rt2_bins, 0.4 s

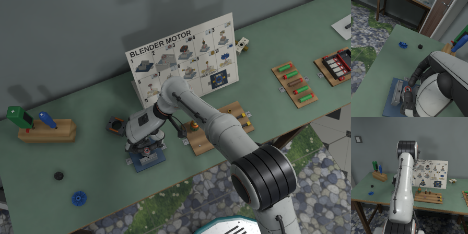R 631 128 874, -20 5 -98, 28 96 -1, 5, tips 25 47 154, 25 85 157, 9 63 89, -14 60 80, -31 59 72. Base. Camera 298 199 1928, 34 -20 -92, -49 -87 0

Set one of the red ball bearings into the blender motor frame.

0 134 129 106 128 128 134 255 128 128 128 128 128 128 128 128 128 128 128 128 128 128 128 128 128 128
